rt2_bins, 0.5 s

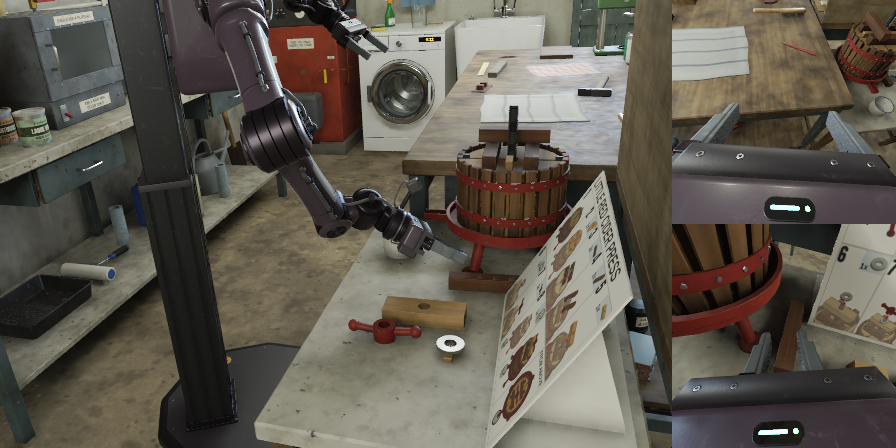R 445 -331 69, 82 -29 -49, -21 -96 20, 32. L 483 371 378, 63 -53 -57, -64 -77 0, 110. Base. Camera 26 -1342 624, 16 90 -40, 98 -21 -7

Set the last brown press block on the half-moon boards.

0 140 116 122 169 136 79 157 128 128 128 128 128 128 0 128 128 128
